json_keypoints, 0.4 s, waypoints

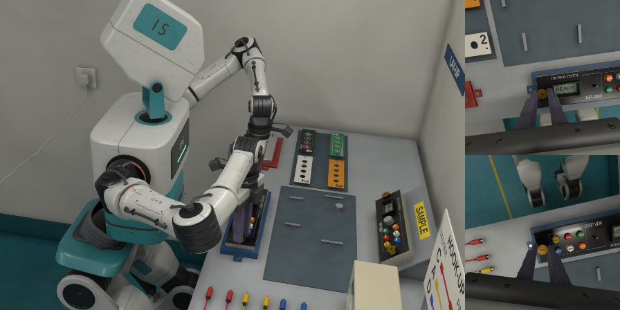R 345 -137 55, 0 0 -100, 38 92 0, 24. L 351 118 58, 0 0 -100, -1 -100 0, 23. Base. Camera 461 -1283 955, -11 86 -50, 99 16 5
{"right": {"points": [344.5, -137.3, 174.9, 336.3, -157.6, 54.9, 352.9, -117.2, 54.9]}, "left": {"points": [350.7, 118.0, 177.9, 350.7, 97.0, 57.9, 351.3, 139.9, 58.0]}, "base": [0.0, 0.0, 0.000]}

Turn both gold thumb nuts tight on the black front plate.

{"right": {"points": [344.7, -138.1, 174.8, 324.6, -142.7, 54.8, 364.7, -133.9, 54.8]}, "left": {"points": [351.4, 117.7, 178.0, 334.1, 106.7, 58.0, 368.0, 129.9, 58.0]}}
